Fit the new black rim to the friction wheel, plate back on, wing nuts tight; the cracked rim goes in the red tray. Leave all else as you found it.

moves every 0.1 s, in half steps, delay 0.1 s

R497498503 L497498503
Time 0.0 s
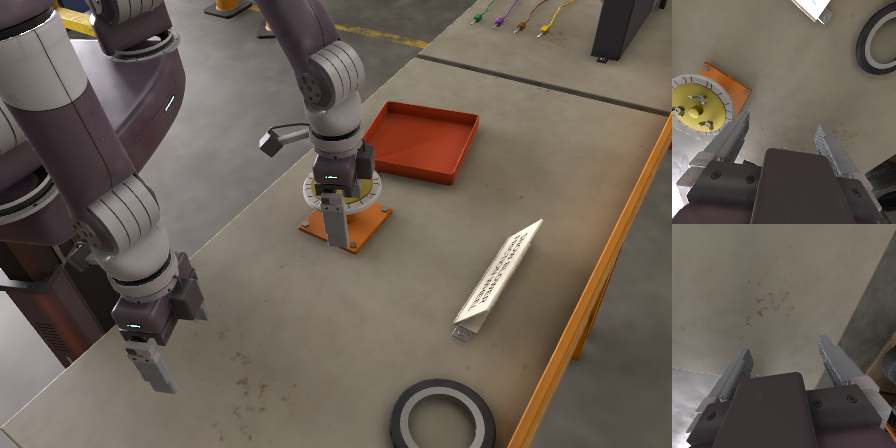C544 R441650348499600500481500402094e428525357 L493649401499600500481500402094e458540432

R497500503
R499508501e500510500 L499496501e497504503
R499516501e500518500 L500496503e494508506
R497524503e499526501 Le491510508
R499528504e500532500 Le491512508
R500534503e501536501 Le490516510
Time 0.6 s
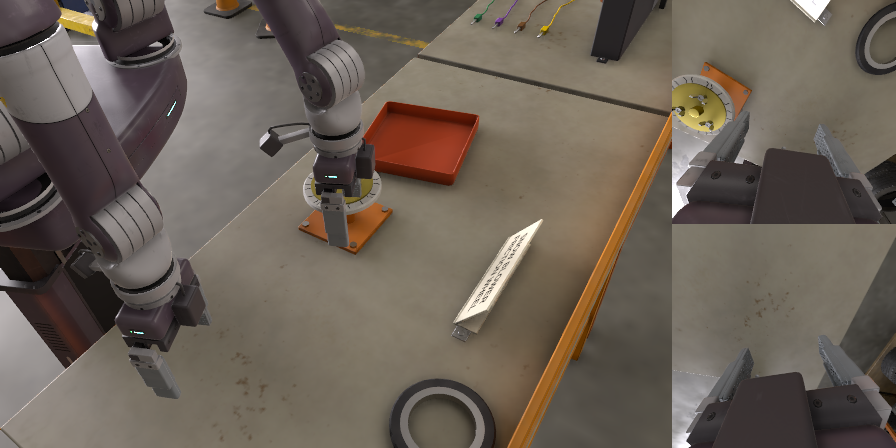C544 R441654348499600501481500402094e428529357 L493649401499600500480500402094e457542433

R499536501e500538500 Le489518511
R497536503e500538500 L497498503e489520511
R497534503e499536501 Le490518510
R499530501e500532500 Le491518508
R499524501e500526500 L497500503e494514506
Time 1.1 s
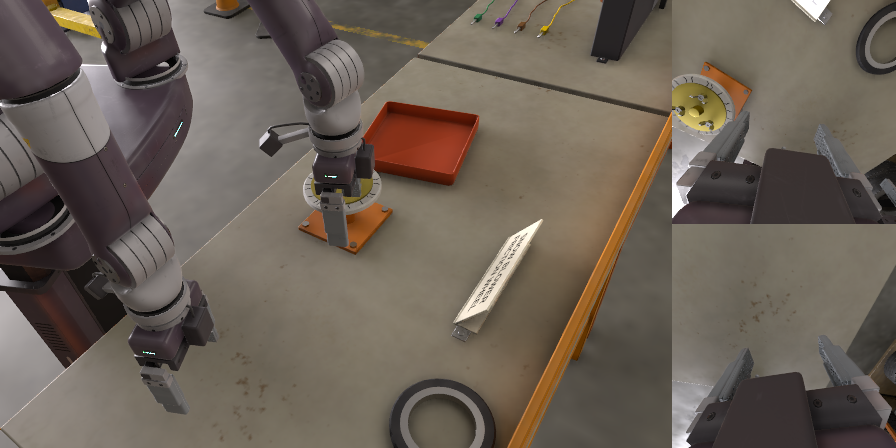C544 R441664348499600501481500402094e428538357 L493649401499600500480500402094e454546436

R499516504e500518500 Le497512503
hold
hold
R499498501 L500498503
hold
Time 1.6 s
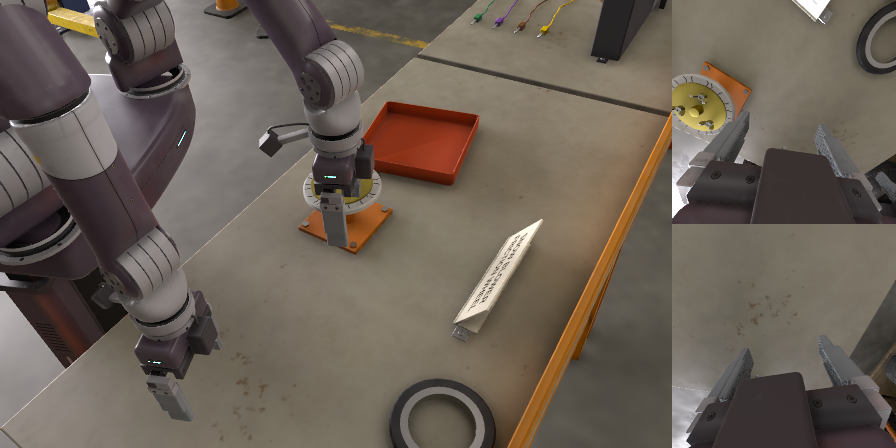C544 R441668348499600501481500402094e428542358 L492649401499600500480500402094e452548437

hold
hold
B501505497
B502517491
B504531483
B507543476
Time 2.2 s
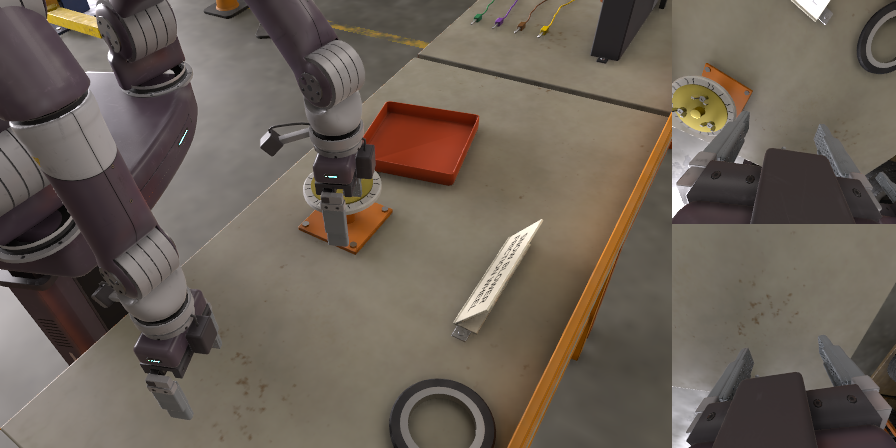C544 R441668350499600501479501402094e428542360 L493649402499600501479501402094e453548439

B509553470
B509560466
B510563465
B510562465
B510559467
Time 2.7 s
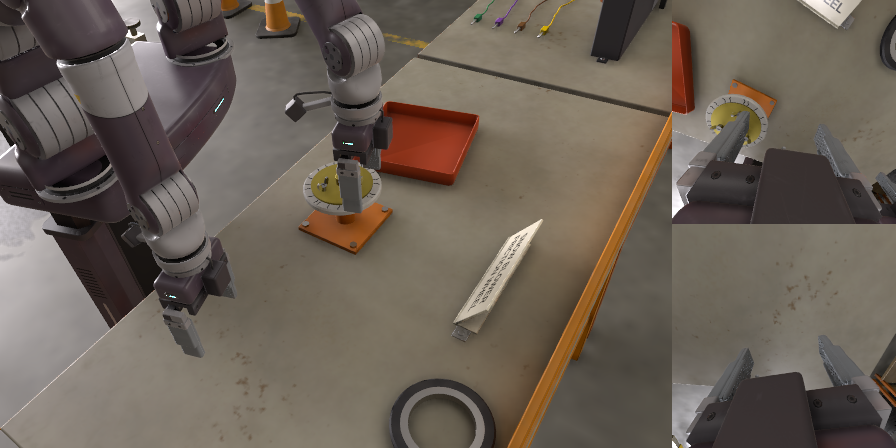C544 R443667373499600501468500405094e430542382 L501649419499600500468500405094e464548457

B508551471
B506541477
B504528484
B502514492
hold
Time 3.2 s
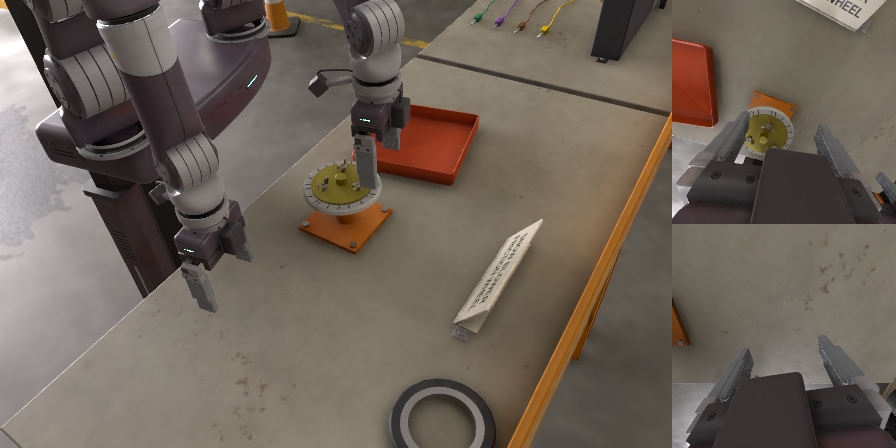C544 R446667390499600500460500408094e434542400 L507649430499600500460500408094e475548473

hold
hold
hold
hold
hold
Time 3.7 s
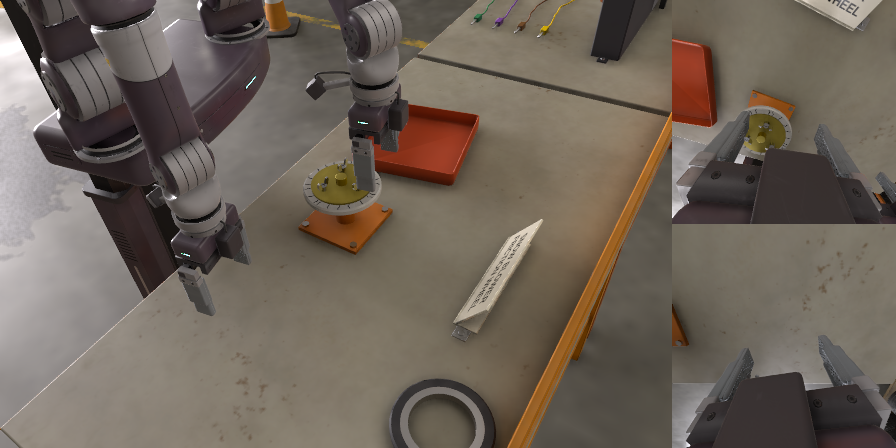C544 R445668388499600501460501408094e434542401 L507649429499600501460500409094e475548473

hold
hold
L486502508500526500490
L474508517500552500479
L467510521500566500500
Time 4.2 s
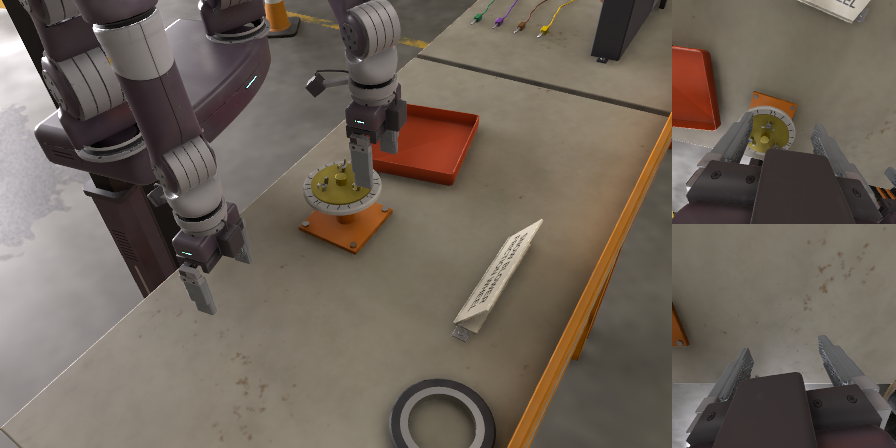C544 R445668388499600501460501408094e434542401 L505650430499600501449500414073e475548473

L463512522500570500489
L463512519499572499500
L463512519500572500488
L464510521500572500500
L464510521500572500489
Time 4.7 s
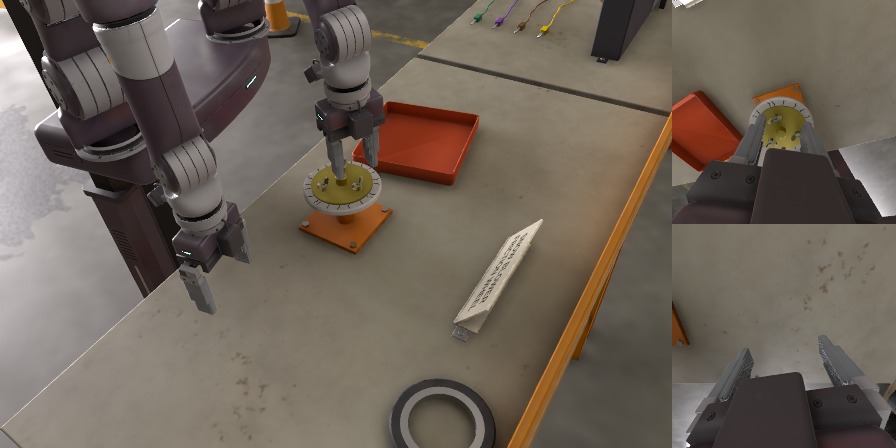C544 R445668389499600501460500408094e434542401 L496653435500600501408500462050e471545475

L463512522500572500500
L464512521500572500489
L464512521500572500500
L463510519500570500490
L463510519500568500500
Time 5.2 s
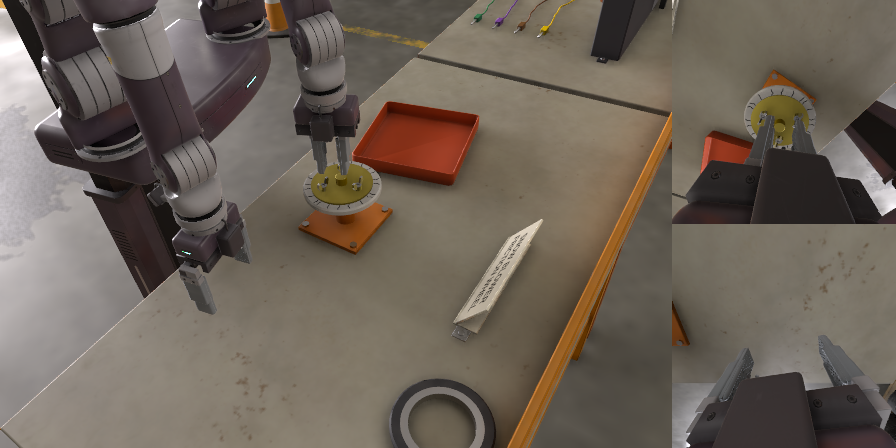C544 R445668389499600501460500408094e434542401 L487657439500600500404500526018e467543476

L470510518500560500500
L481506512500536500500
L493500507500514500500
hold
L500498503
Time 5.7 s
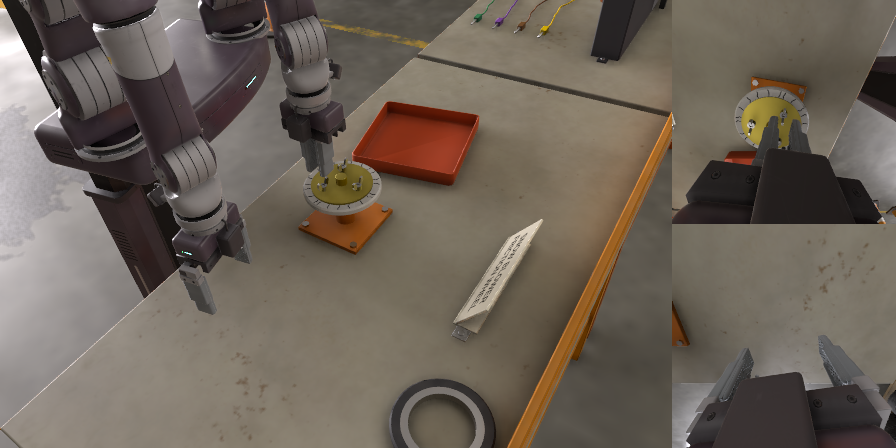C544 R445668389499600501460500408094e434542401 L482658442500600500419500558018e464542476

hold
hold
hold
L497498506
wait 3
L500516500500498500500
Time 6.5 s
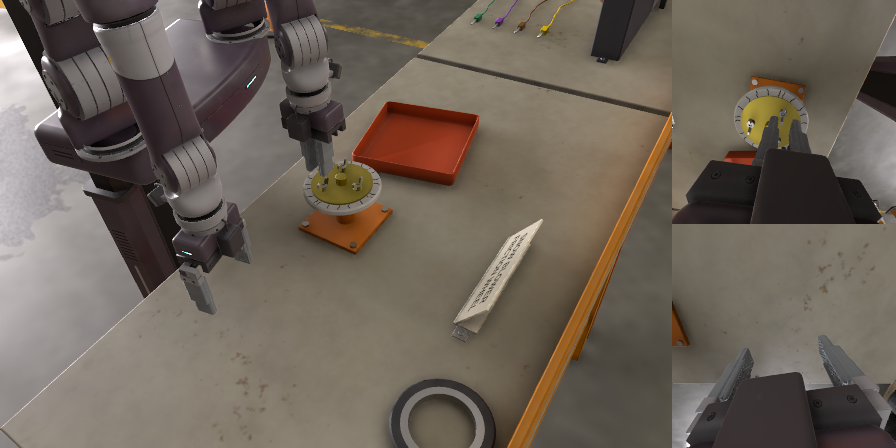C544 R445668389499600501460500408094e434542401 L482658442500600500419500558018e464542476

L500532500
L500538500500498500500
L500532500
L499520504
hold
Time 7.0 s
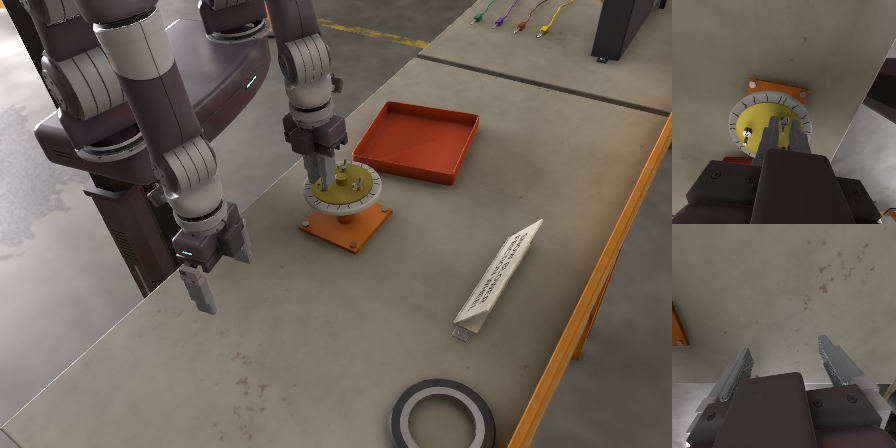C544 R445668389499600501460500408094e434542401 L482666442500600500418500557018e466547472

L499498504
hold
L499498501500500500482
hold
hold
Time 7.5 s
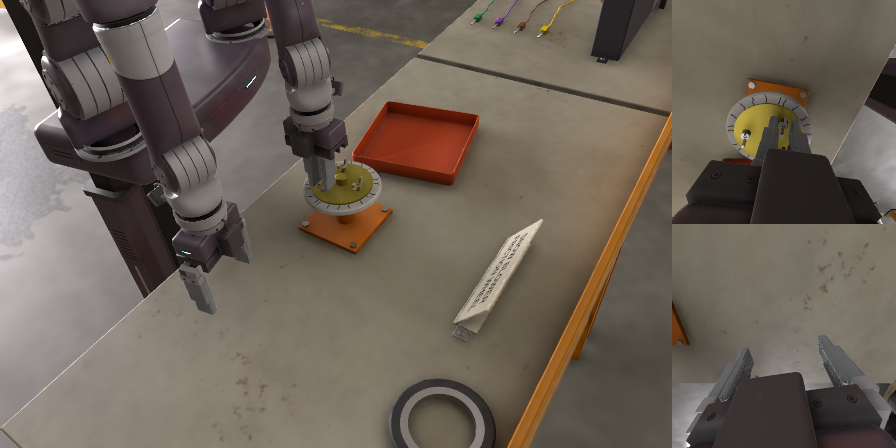C544 R445668389499600501460500408094e434542401 L482666442500600500418500557010e467547471

hold
L500498503500492500500
L500498503500456500500
L500498503500416500500
L499498504497396500500
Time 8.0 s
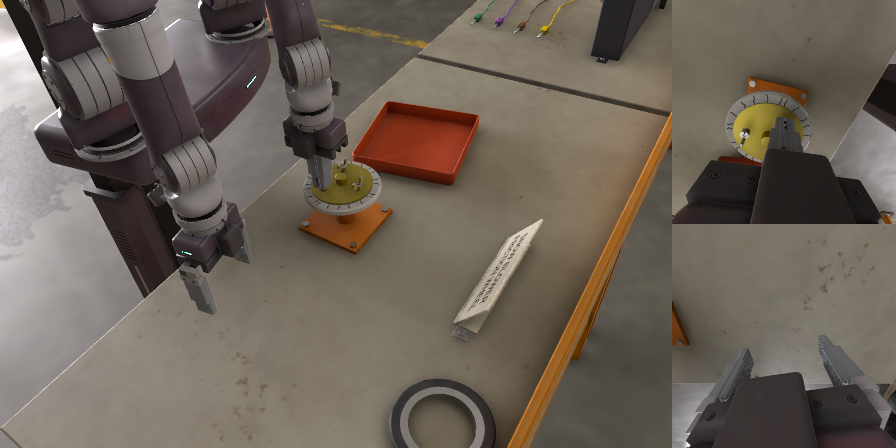C544 R445668389499600501460500408094e434542401 L482666442500600500411500546003e467547471

L499498504497400500500
L497498503499436501500
L497498503499474501500
hold
hold
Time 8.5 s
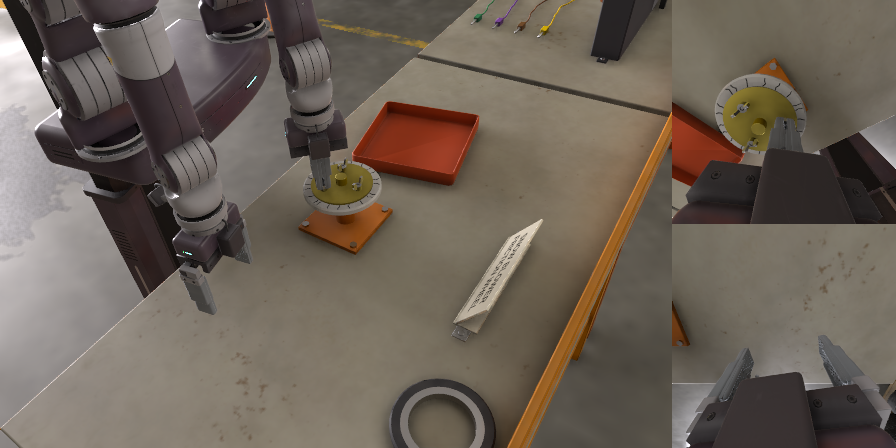C544 R445668389499600501460500408094e434542401 L482666442500600501402500482003e466547471

L497498503499500499521
L497496503
hold
L497496503499502501510
L493498501
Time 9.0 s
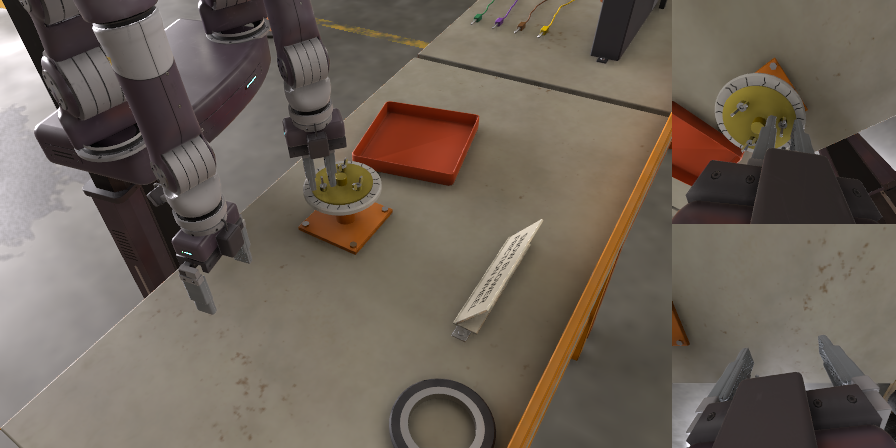C544 R445668389499600501460500408094e434542401 L482666442501600500402501482024e466547472

L487500504
L483500525
L478500541
L464498529
L453498504
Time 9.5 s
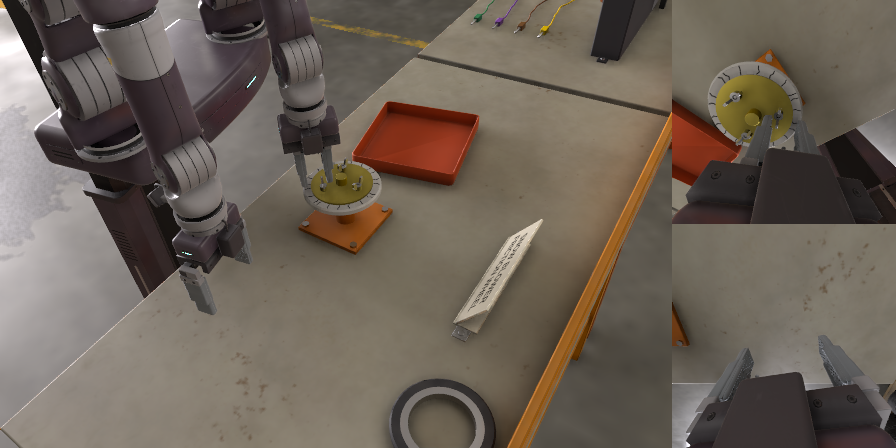C544 R445668389499600501460501408094e434542401 L478666446500600500402500482034e465546473

L465498475
L487498455
L505498442
L516498445
L534498469
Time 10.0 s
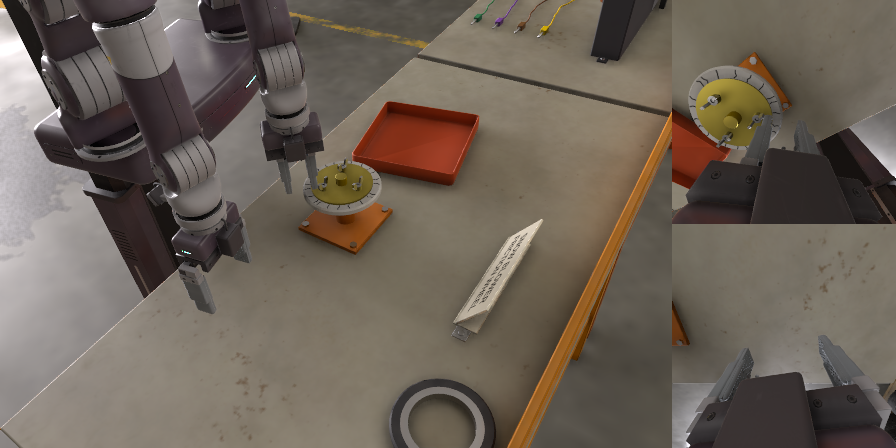C544 R445668389499600501460500408094e434542401 L473666439500600500402500482034e461547470

L547498502
L533496532
L511498551
L492498561
L481500563
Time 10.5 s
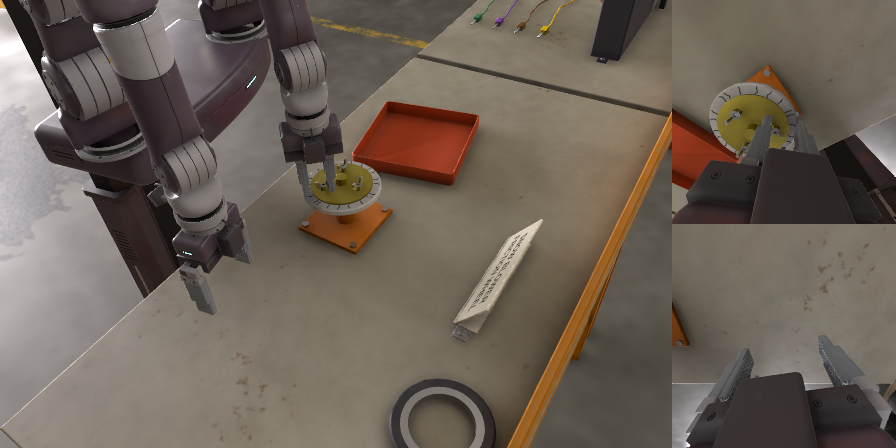C544 R445668389499600501460501408094e434542401 L480666439500600499402500482033e465547471

L464498535
L452498505
L465498473
L485498453
L505498442
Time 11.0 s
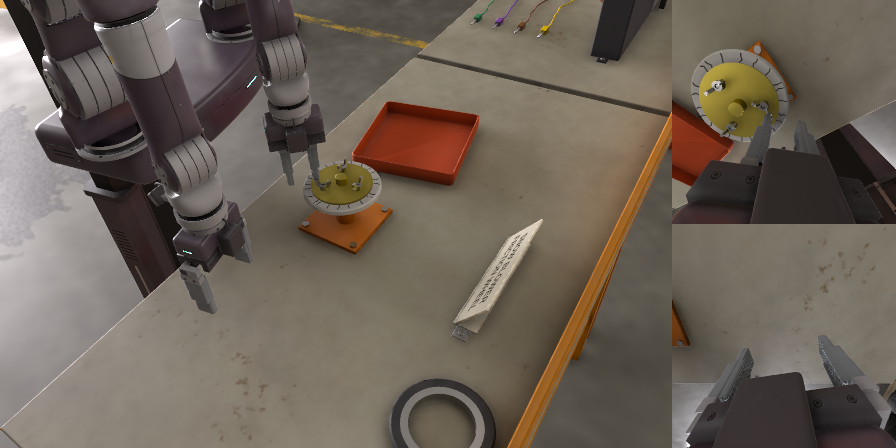C544 R445668389499600501460500408094e434542401 L473666445501600500402501482034e461545472

L516498445
L534498472
L547498502
L533498532
L511498551
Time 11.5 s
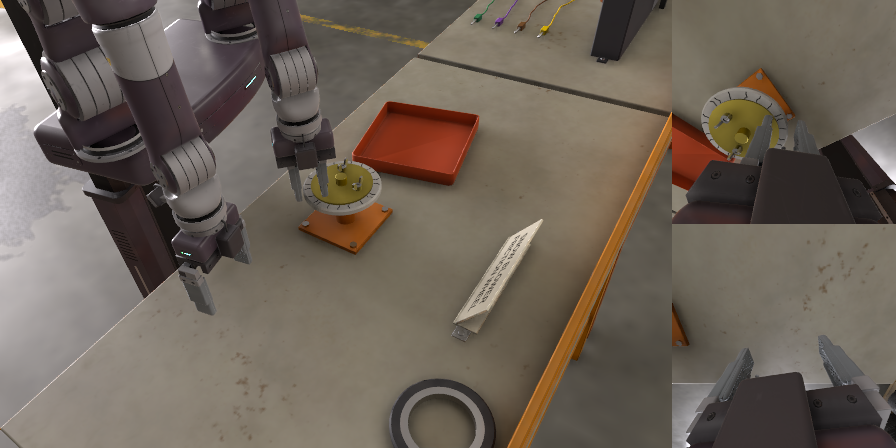C544 R445668388499600501460501408094e434542401 L478666435500600500402500482033e464549469

L491498562
L481498561
L464498535
L452498505
L464498474
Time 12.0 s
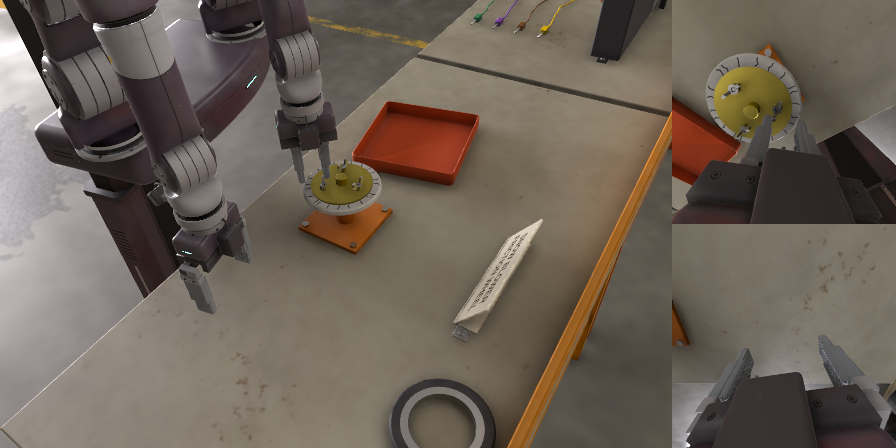C544 R445668389499600501460500408094e434542401 L477666447500600499402500482034e464545474

L485498453
L505498442
L518498444
L534500472
L547498502
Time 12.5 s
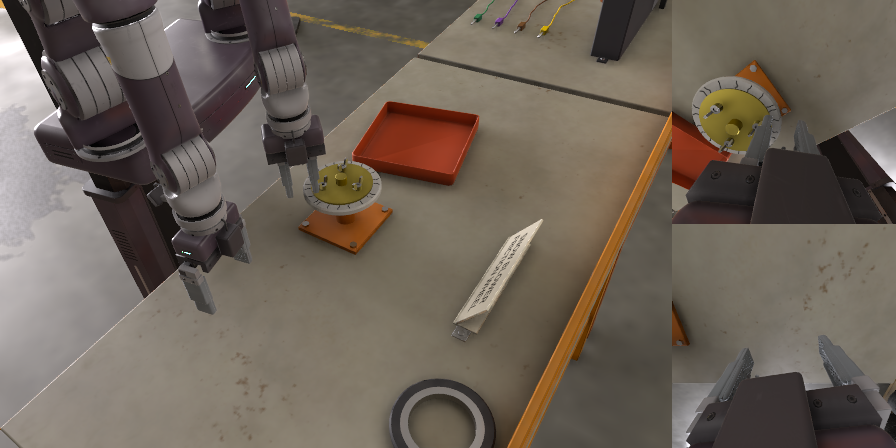C544 R445668389499600501460500408094e434542401 L474666436500600501402500482034e461548469

L533498532
L509498552
L491498559
L481498555
L464498532
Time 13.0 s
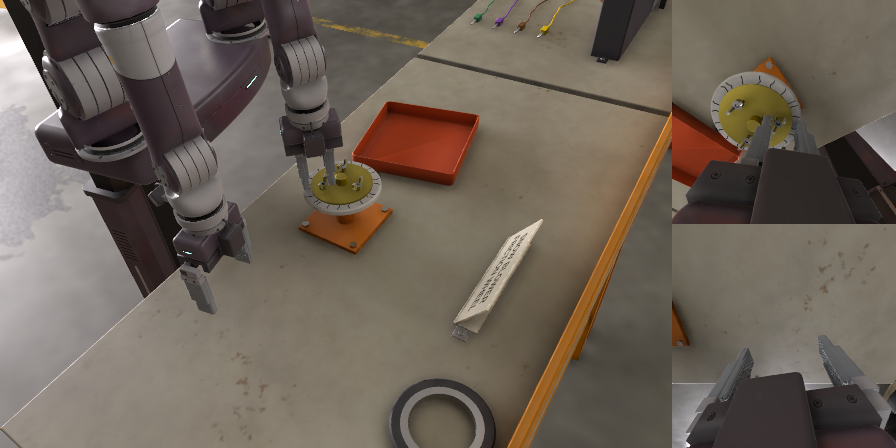C544 R445668389499600501460500408094e434542401 L480665443500600500402500482034e465546473

L453498504
L465500473
L488498453
L506498446
L518498449
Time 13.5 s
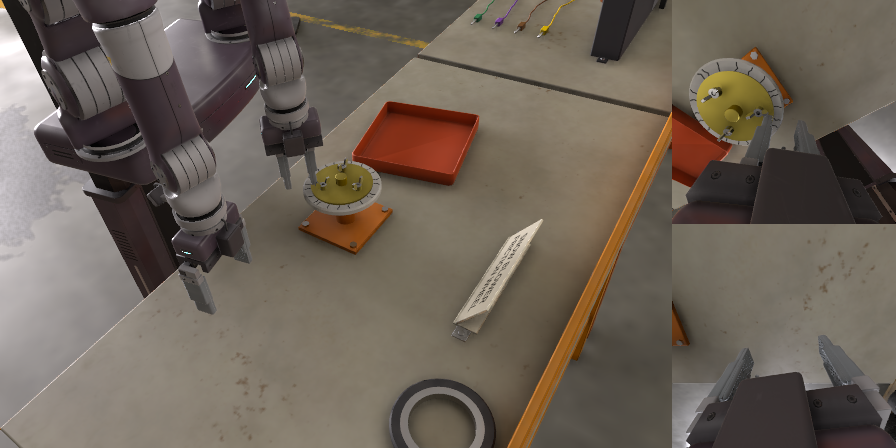C544 R445668389499600501460500408094e434542401 L472665442500600500402500482034e460546471

L534498472
L547498502
L532498533
L509498550500500500480
L502498537
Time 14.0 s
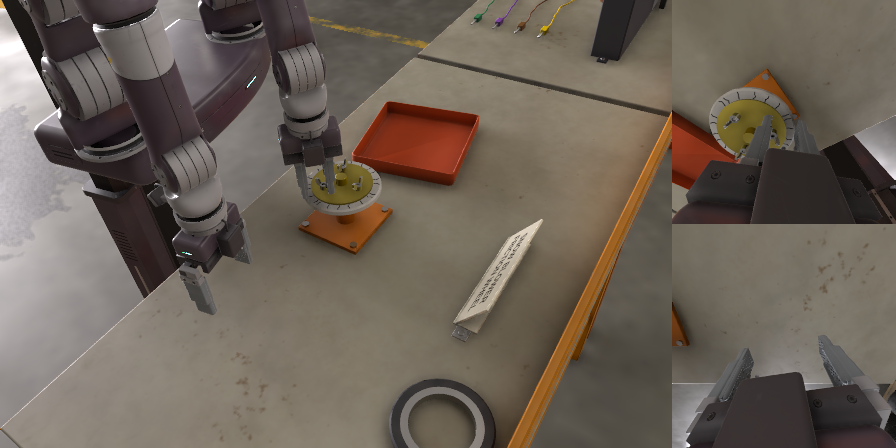C544 R445668389499600501460500408094e434542401 L480665437500600500402500482034e465548470

L505498517500500500496
L507500504
L507500502499500499488
hold
L497500503500496500500
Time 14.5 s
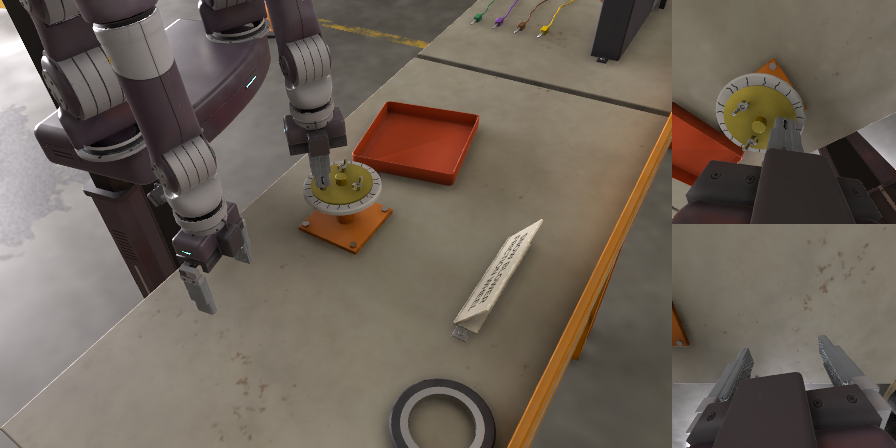C544 R445668389499600501460500408094e434542401 L482665442500600500402500482003e466547473

L497498503500482500500
L499496501500468500500
L499494501500460500500
L497492503500462500500
L497494503500476500500
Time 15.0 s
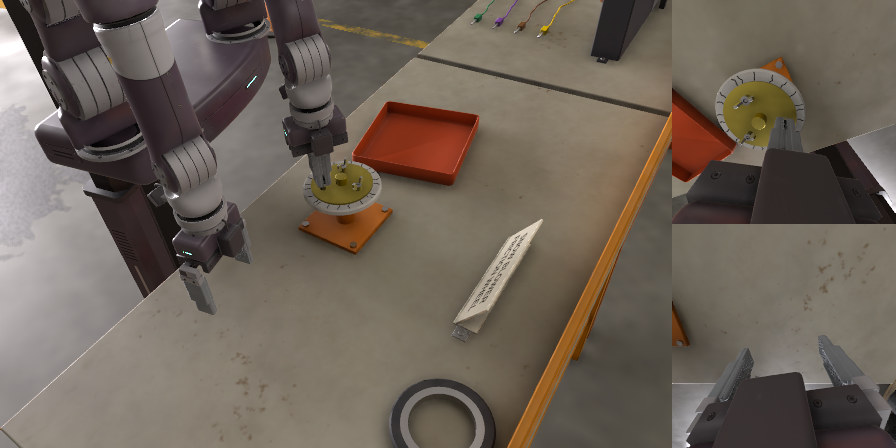C544 R445668389499600501460500408094e434542401 L482665442500600500407500464003e466547473

hold
hold
L501476504
L513456504500498500500
L548460506500490500500
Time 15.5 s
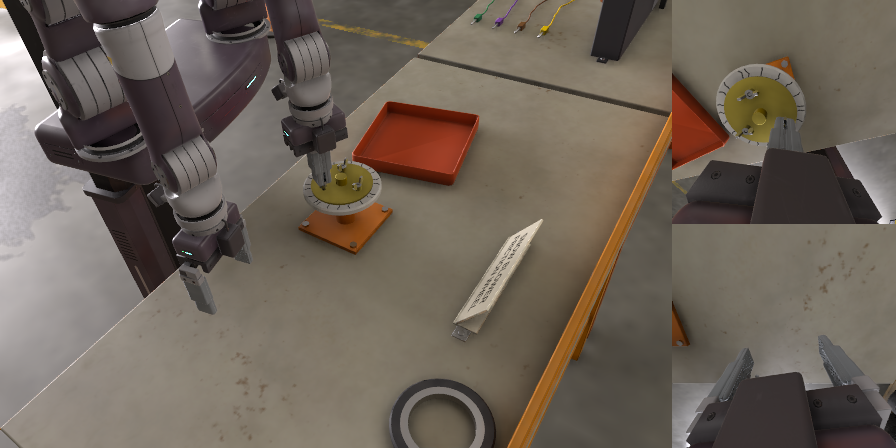C544 R445668389499600501460500408094e434542401 L482663442500600500411500454003e465545474

L588480507500484500500
L610494507500482500500
L616498507500482497500
L614500509500482497500
L612502509500480497500
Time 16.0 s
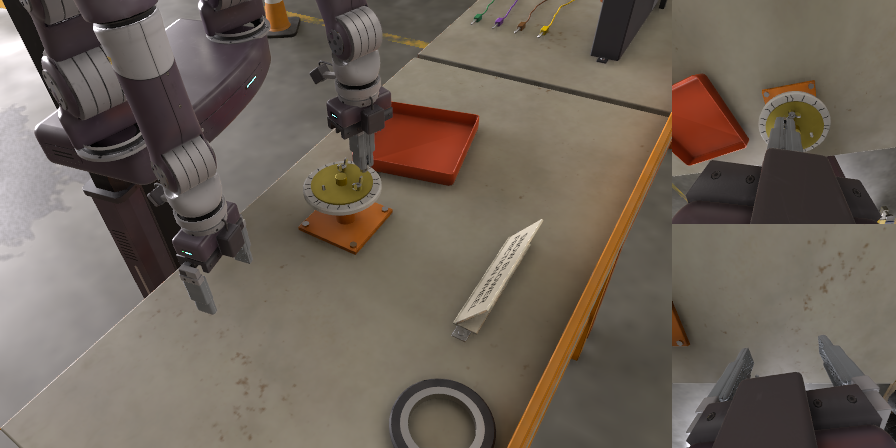C544 R445668389499600501460500408094e434542401 L503658443499600500418499443003e476546478

L609516509500478497500
L605536507500478497500
L590562507499480499500
L578580505499480499500
L566590505500482497500
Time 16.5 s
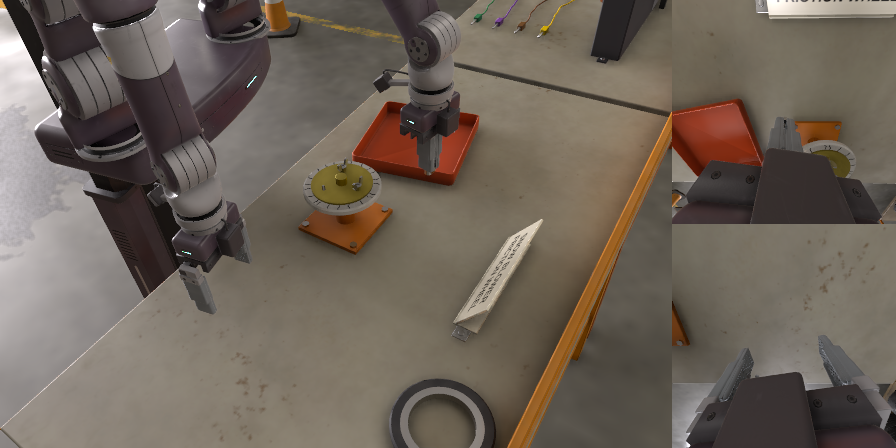C544 R445668389499600501460500408094e434542401 L531665444499600500430500429003e492560477

L558590505500482497500
L537576503497488497500
L518560502497494497500
L507546502
L501536501
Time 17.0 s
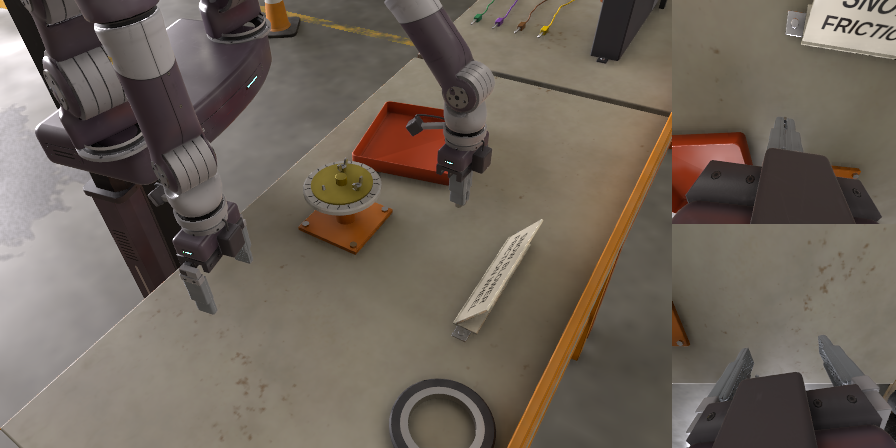C544 R445668389499600501460500408094e434542401 L543686445499600500439500421003e502580475

L499520501
hold
hold
L499498501500500500515
L499496501
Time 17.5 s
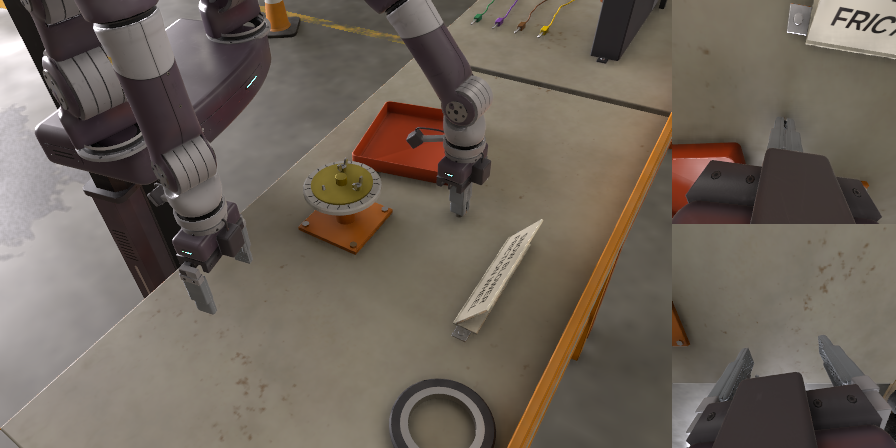C544 R445668389499600501460500408094e434542401 L543691445500600500439500421003e503584475

hold
L499492501
L494472503500504500500
L487450501500514500500
L469432500500536500500
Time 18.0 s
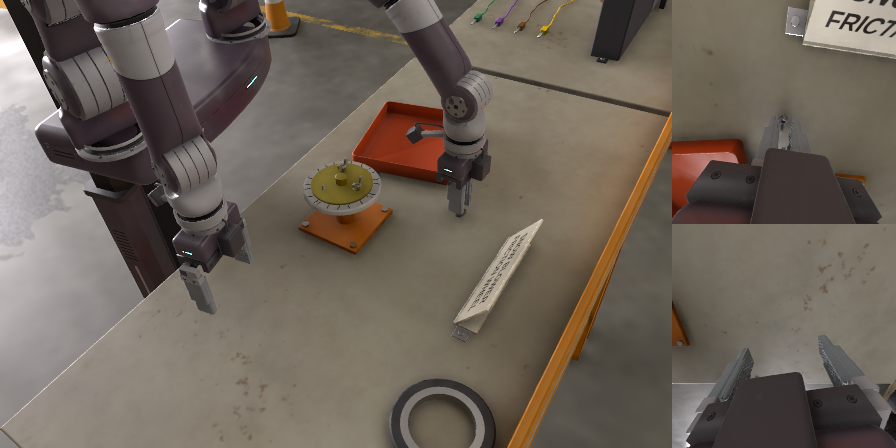C544 R445668389499600501460500408094e434542401 L543687445500600500438500422018e502582475

L452422499500560500500
L442418498501572501500
L439420498503574500500
L432432496503574500500
L427446496501576501500
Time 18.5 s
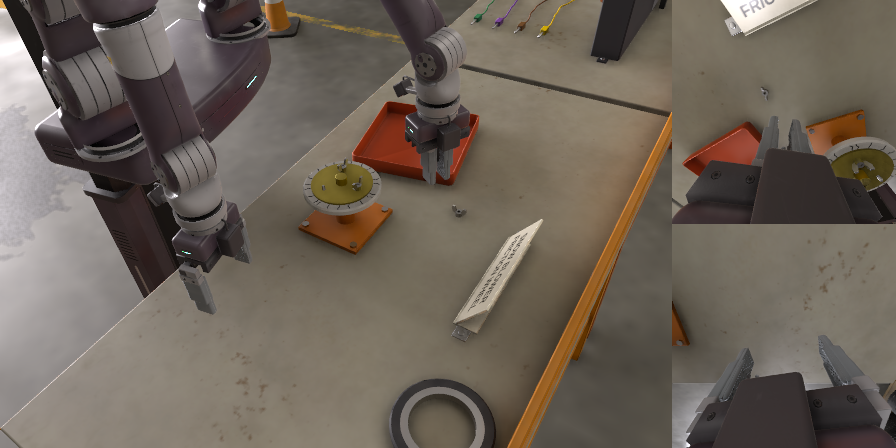C544 R445668389499600501460500408094e434542401 L530667444501600500406501467018e493563477

Re499500501 L417466494501576501500e455448496
L408480494501576501500
L404492493501574501500
L404498493501572501500
L418502496501560501500
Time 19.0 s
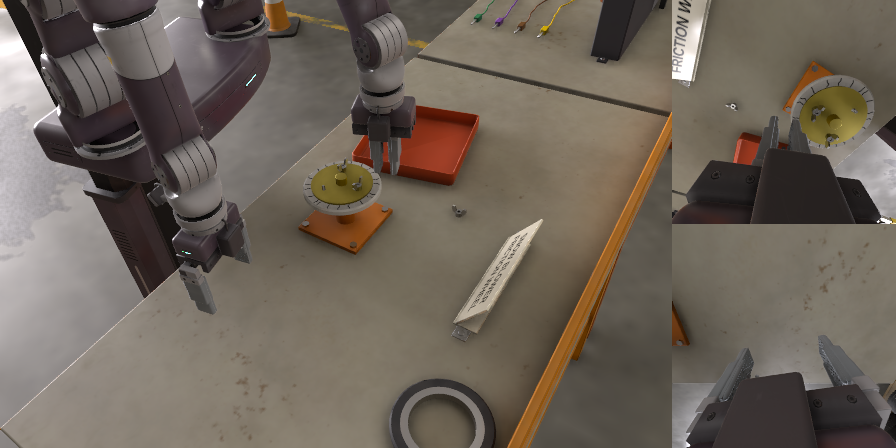C544 R445668389499600501460500408094e434542401 L508661442501600500406501533018e480550476

L439506498500546503500
L466506499500526503500
L487502501
hold
hold
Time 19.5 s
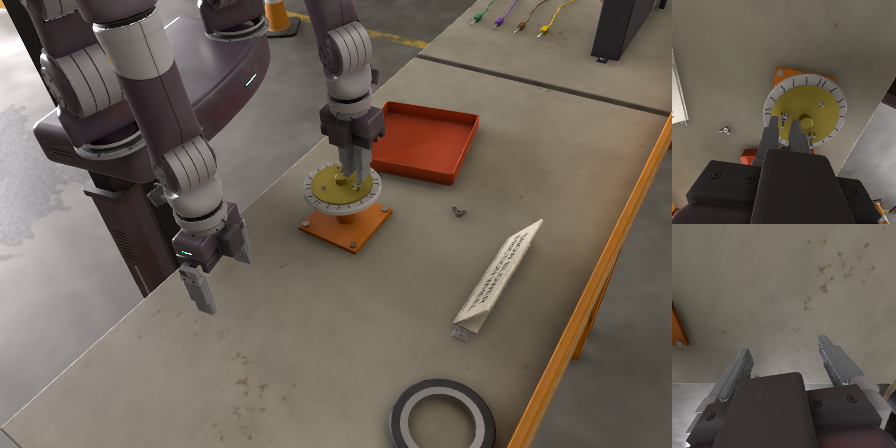C544 R445668389499600501460500408094e434542401 L497662441500600500418500558018e474547474

L499508504499498499500
L499516504499496499500
L499520501
L500518500
hold
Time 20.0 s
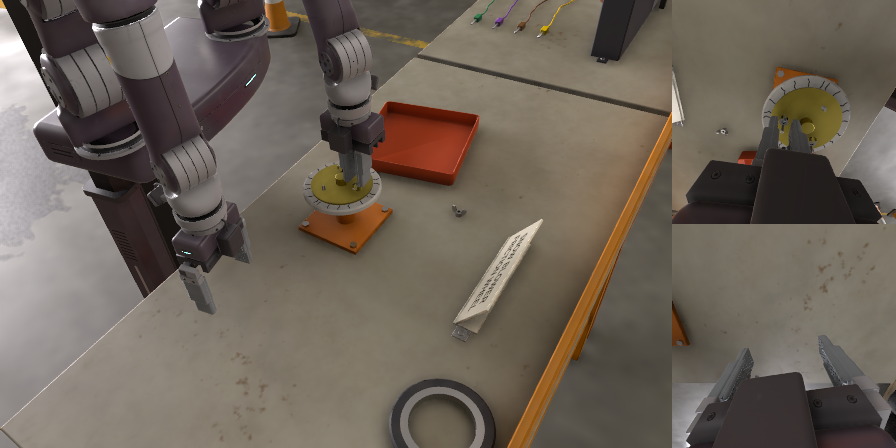C544 R445668389499600501460500408094e434542401 L497665441500600500417500556018e474549473

L499502504500500500482
hold
L499500504500494500500
L499498504499460501500
L499498504499422501500
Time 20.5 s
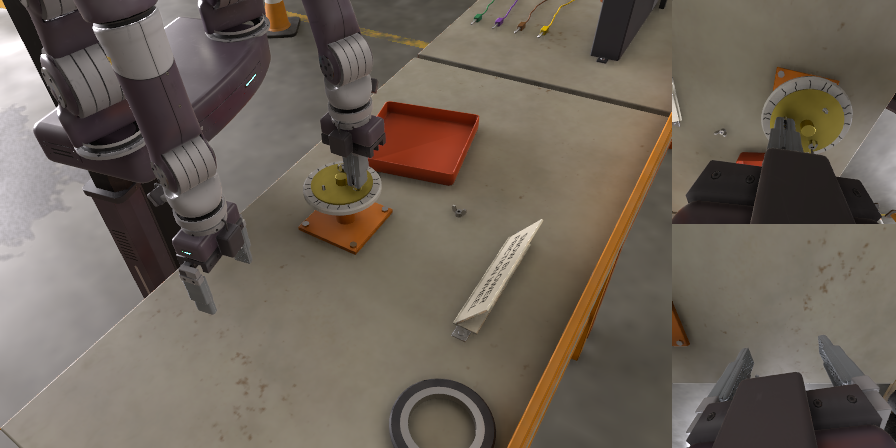C544 R445668389499600501460500408094e434542401 L497666441500600500415500553003e475550473

L499498504499404501500
L497498503499400501500
L497500503499402501500
L497500503497402500500
L497500503497400500500
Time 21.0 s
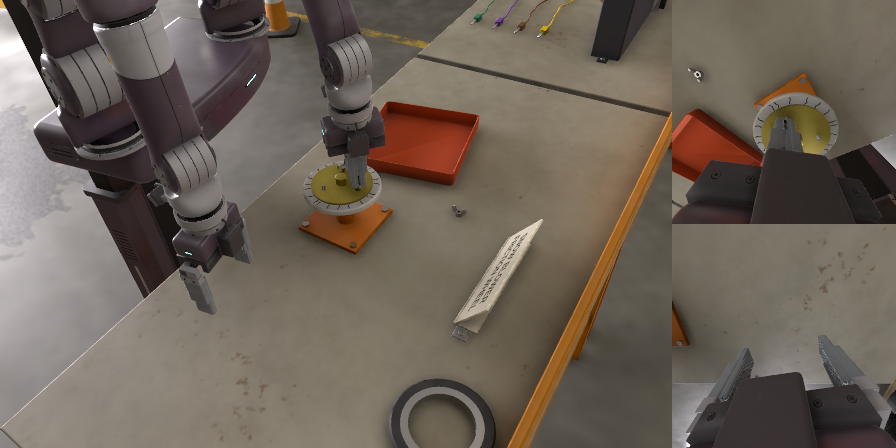C544 R445668389499600501460500408094e434542401 L497666441500600501405501470003e475550472

L497500503497400500500
L497500503497400500500
L497500503497402500500
L497500503496402499500
L497500503496400499500
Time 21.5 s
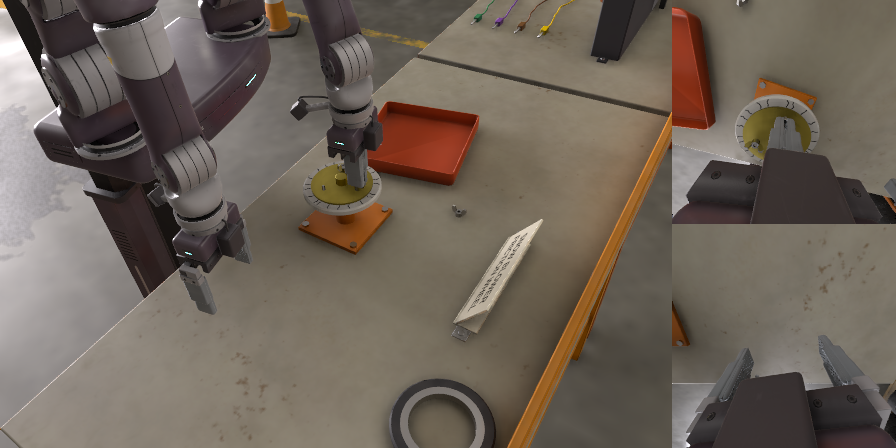C544 R445668389499600501460500408094e434542401 L497666441500600501464501407003e475550472

L497500503497400500500
L497500503499400499500
L497500503499402499500
L497500503499408499500
L497500503499440499500
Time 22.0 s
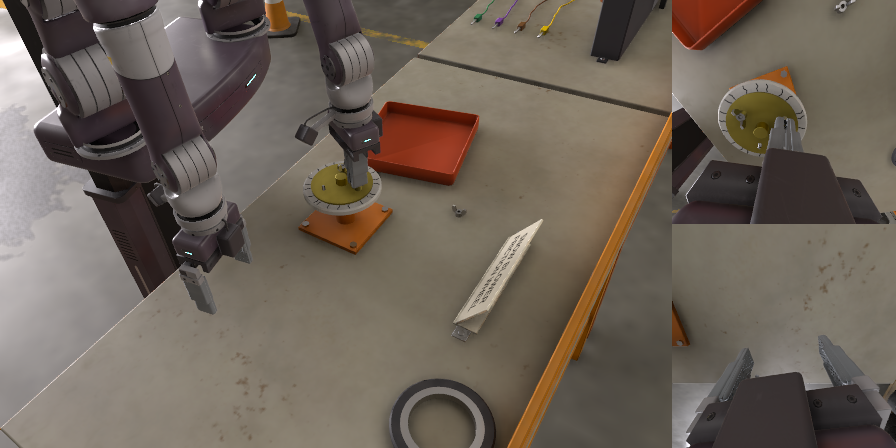C544 R445668389499600501460500408094e434542401 L497666441500600500550500413003e475550473

hold
L497500503500496500500
hold
hold
L497498503500502500521
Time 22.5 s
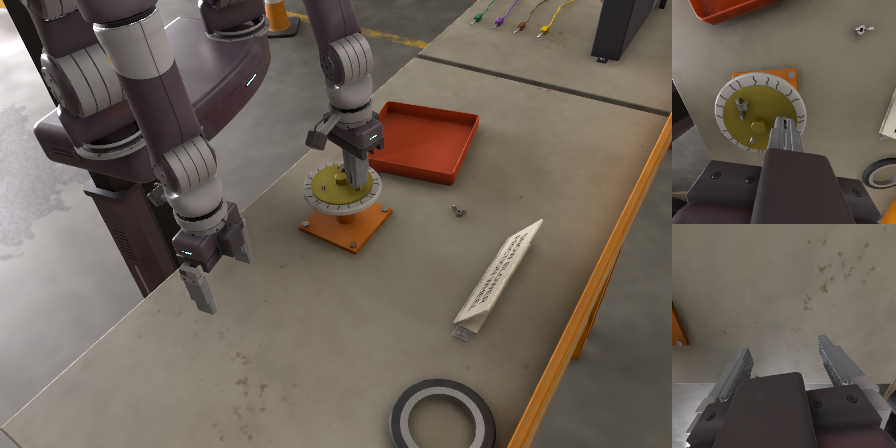C544 R445668389499600501460500408094e434542401 L497666441500600500565500424003e475550473

hold
L499496501
L501496501500500500510
L506498497
L504502490
